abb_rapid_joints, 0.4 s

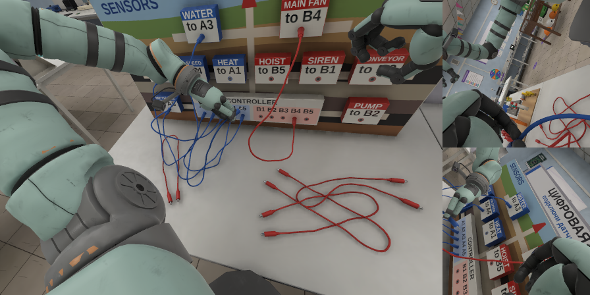R joints 101 31 -42 104 -129 82 169, 445 128 364, 29 26 -92, 15 94 31, 7, tips 15 26 90, 15 54 91, 5 36 62. L joints 39 134 -54 124 -1 63 26, 362 332 217, 36 -32 -88, -2 94 -35, 0, tips 14 -32 89, 16 -45 91, 6 -38 52. Torso joints 180. Base. Head 49 41. Camera 155 65 513, 35 56 -75, 74 -66 -16
T_ROB_R: MoveAbsJ [100.9,31.0,-41.8,104.4,-129.2,81.8,168.8], vmax, fine, tool0;
T_ROB_R: g_MoveTo 6.8;
T_ROB_R: Set_thumb [14.8,25.6,90.4];
T_ROB_R: Set_index [14.8,53.7,91.3];
T_ROB_R: Set_middle [5.0,36.3,62.3];
T_ROB_L: MoveAbsJ [39.0,134.4,-54.1,123.7,-1.5,63.5,26.5], vmax, fine, tool0;
T_ROB_L: g_MoveTo 0.0;
T_ROB_L: Set_thumb [13.9,-32.1,89.4];
T_ROB_L: Set_index [15.8,-44.7,91.1];
T_ROB_L: Set_middle [5.5,-38.1,52.4];
Set_torso [179.7];
Set_base [0.0,0.0,0.0];
Set_head [48.8,41.3];

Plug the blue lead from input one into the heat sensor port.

T_ROB_R: MoveAbsJ [100.9,30.2,-41.2,102.8,-129.5,80.4,168.3], vmax, fine, tool0;
T_ROB_R: g_MoveTo 6.6;
T_ROB_R: Set_thumb [14.9,25.8,90.5];
T_ROB_R: Set_index [14.8,53.8,91.3];
T_ROB_R: Set_middle [5.1,36.8,62.3];
T_ROB_L: MoveAbsJ [42.6,134.9,-66.7,121.7,21.7,52.1,26.0], vmax, fine, tool0;
T_ROB_L: Set_thumb [15.8,-42.5,84.2];
T_ROB_L: Set_index [17.9,-35.5,85.3];
T_ROB_L: Set_middle [5.5,-38.2,52.4];
Set_base [-0.2,0.0,0.0];
Set_head [48.7,41.3];
